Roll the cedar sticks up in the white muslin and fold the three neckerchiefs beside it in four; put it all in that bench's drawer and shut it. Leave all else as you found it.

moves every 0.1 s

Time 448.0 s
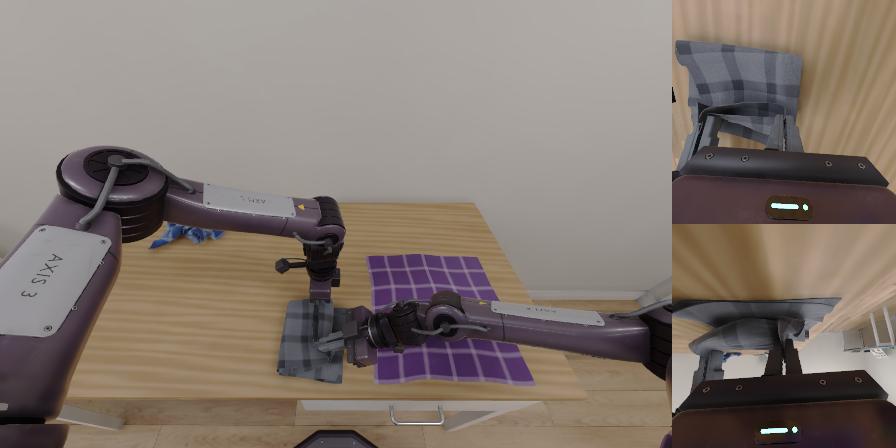C545 R491654303418557501499501400004e611581276 L490654330495600494501506600003e436546308 E500545

R481500497 L482498499 B500483500
R481500497 L482498500 B500483500
R481501497 L482498500 B500483500
R481501497 L482498499 B500483500
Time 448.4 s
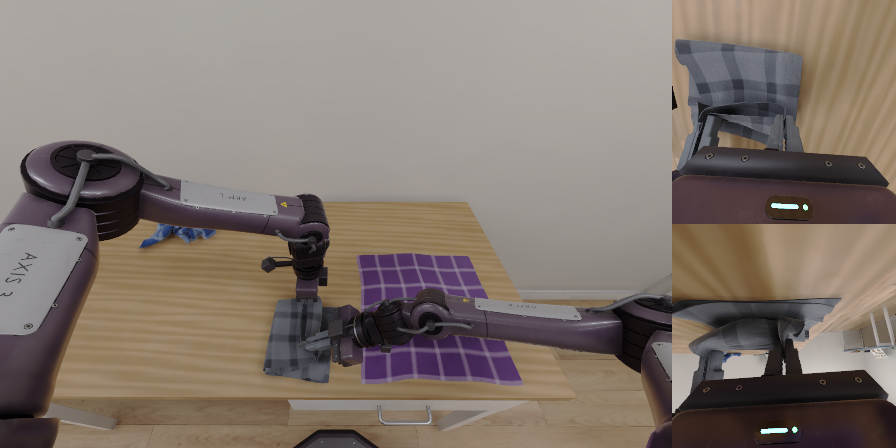C545 R483653303418557501499501400004e606583279 L482653330495600494501506600003e429544307 E500545

R482501497e485503511 L482499499 B500484500
R482501496 L482499499 B500484500
R482501497 L483499499 B500484500
R482501497 L484498500 B500484500
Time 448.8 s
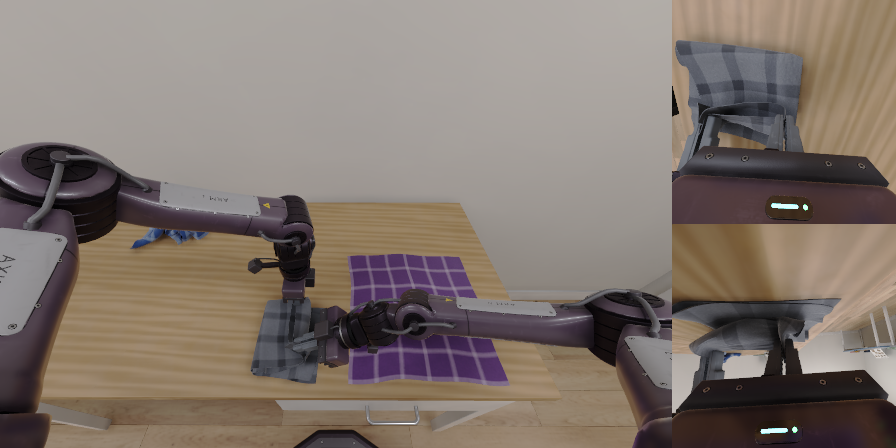C545 R476654303418557501499501400004e601586283 L475654330495600494501506600003e423544305 E500545

R483500497 L485498500 B500485500
R484500497 L485499499 B500485500
R484501496 L485498499 B500486500
R484501497 L486498499 B500486500
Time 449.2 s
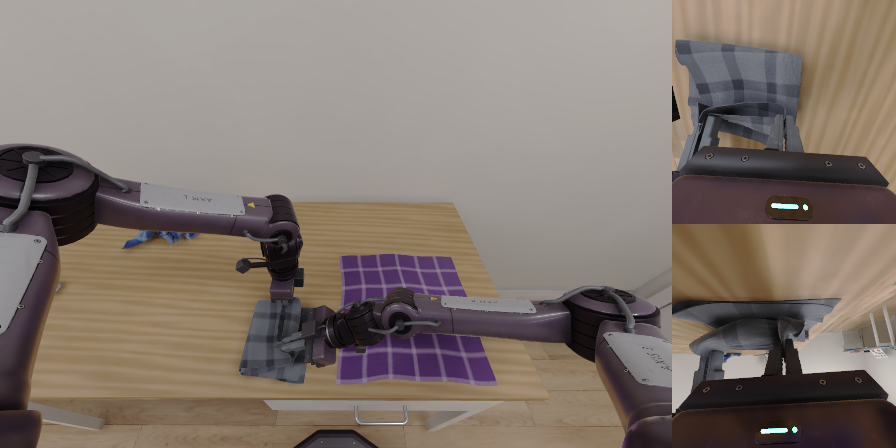C545 R469654303418557501499501400004e596588285 L468654330495600494501506600003e418543303 E500545

R484500497 L486498499 B500486500
R486500497 L487498500 B500487500
R487500497 L488498500 B500488500
R487500497 L488499500 B500488500
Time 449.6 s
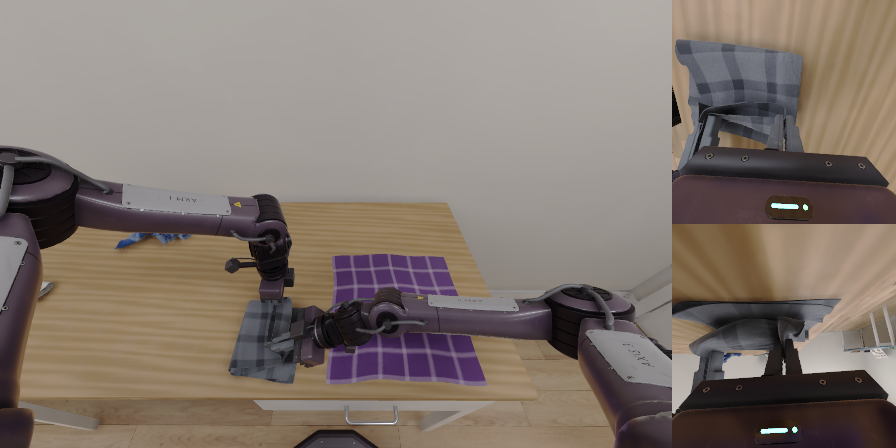C545 R464654303418557501499501400004e591590287 L463654330495600494501506600003e413543302 E500545

R487500497 L488499499 B500489500
R488500496 L490498499 B500490500
R489501497 L490498499e495496497 B500490500
R490501497e489500506 L491498499 B500491500
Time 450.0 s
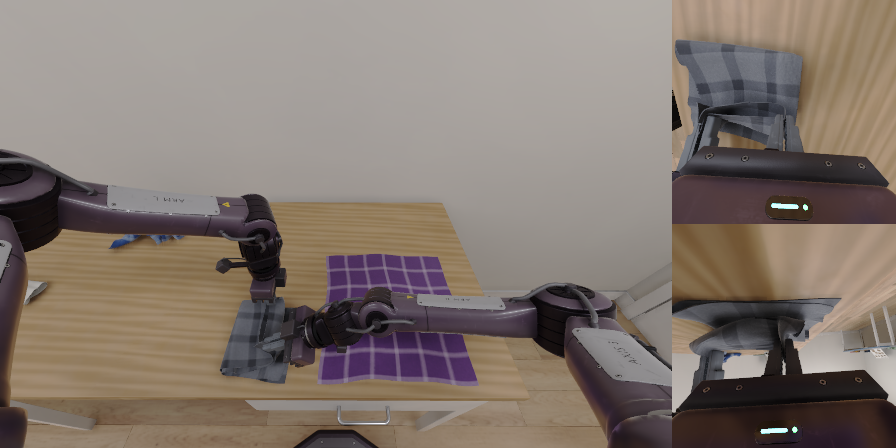C545 R459654303418557501499501400004e587592289 L458654331495600494500506600003e411542300 E500545

R491501496 L493498499 B500492500
R491500497 L493498499 B500492500
R491500497 L493498500 B500493500
R493500497 L495498500 B500494500
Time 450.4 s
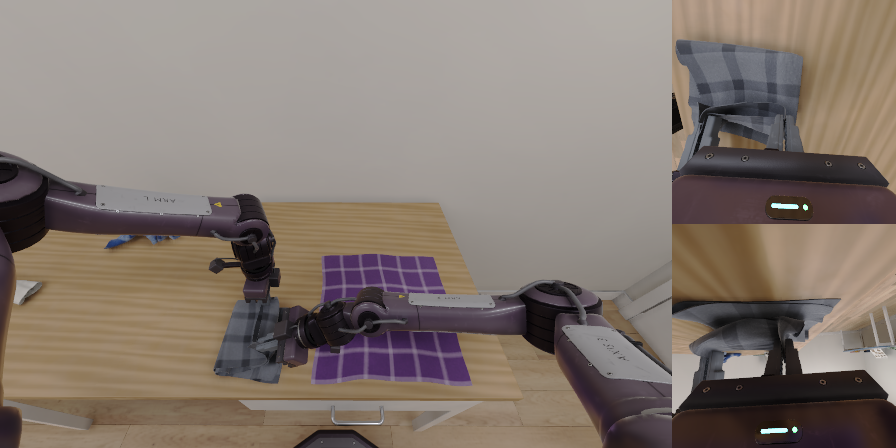C545 R456654303418557501499501400004e584592290 L454654331495600494501506600003e408541299 E500545

R494500497 L495499500 B500495500
R495500497 L496499499 B500496500
R495500497 L497498499 B500497500
R496500497 B500497500
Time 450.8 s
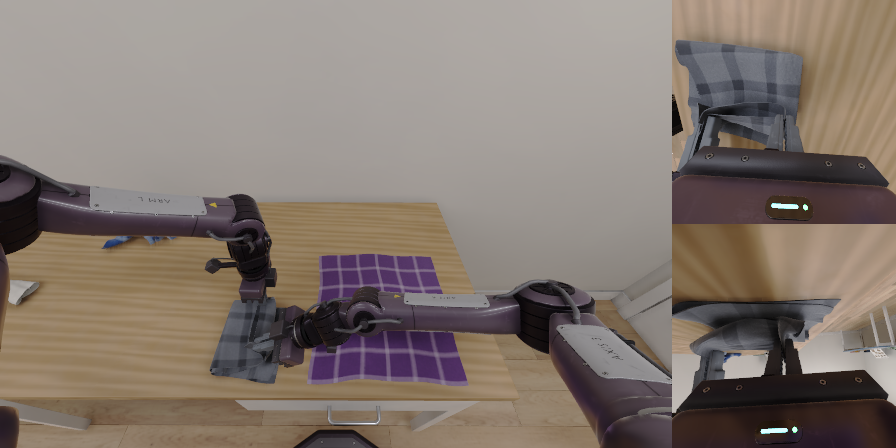C545 R454654303418557501499501400004e582592291 L453654331495600494501506600003e407541298 E500545

L499498499
R499500497
hold
R498501497
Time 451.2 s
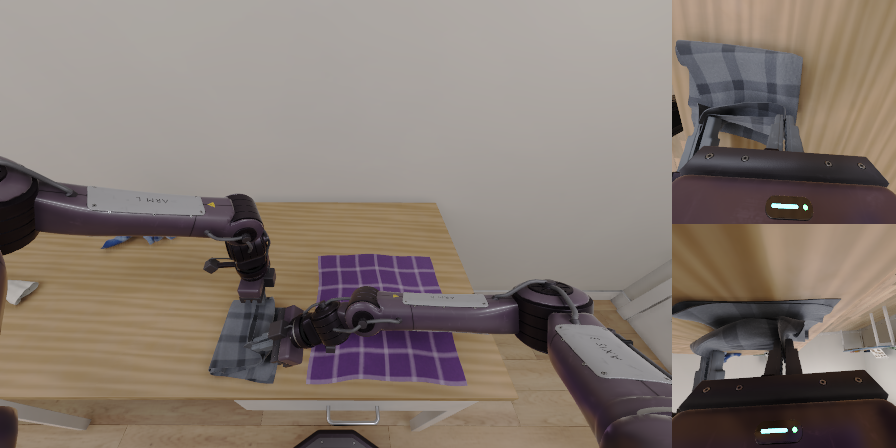C545 R453653303418557501499501400004e582592291 L452654331495600494500506600003e407541298 E500545

hold
hold
hold
R496495498500500499500 L497495498500500501500
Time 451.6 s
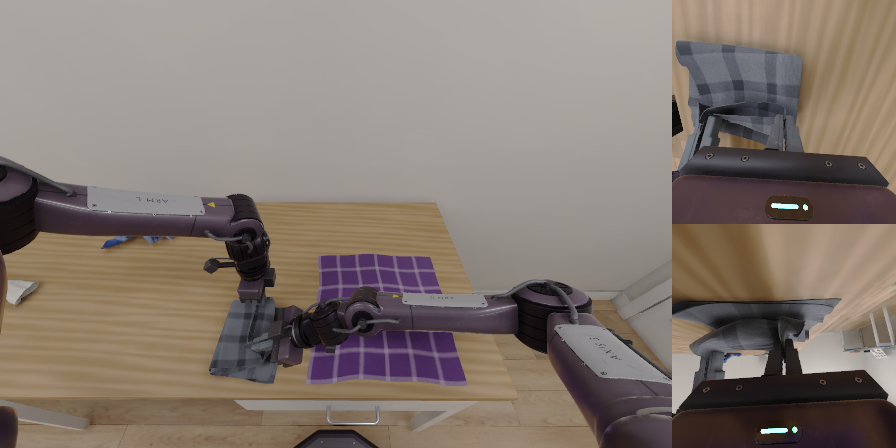C545 R453654303418557501499501400004e582592291 L452654331495600494500506600003e407541298 E500545

R491490498500500498500 L492490498500500503500e496501498
R483484496500500496500 L486483497500500504500e492500495
R477480495500499495500 L481479496500500505500
R474477495500499495500 L478477497501500507500
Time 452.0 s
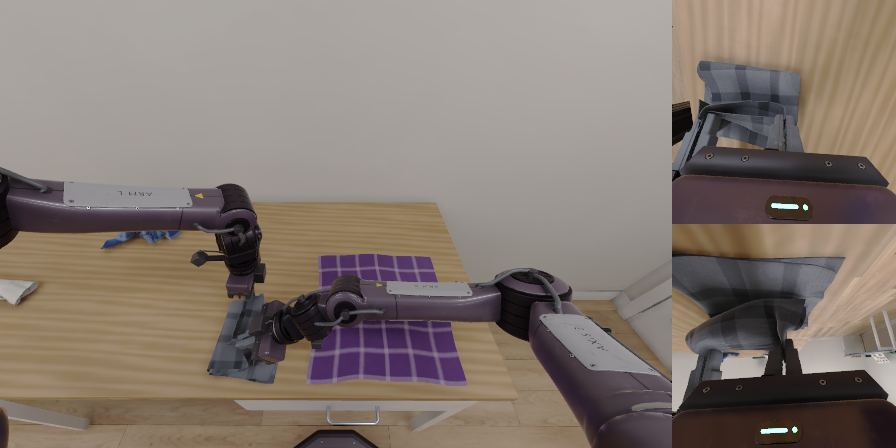C545 R445646302422562501499501400004e575590295 L445646330488599494500506600003e404539295 E500545

R475477495499500495500 L478476497501500507500e499483495
R476477495499500495500 L479476497500501507500e500482495
R476478494500499495500 L478476497500501508500e500485495
R475478495500499494500 L477477497500500509500e499487495
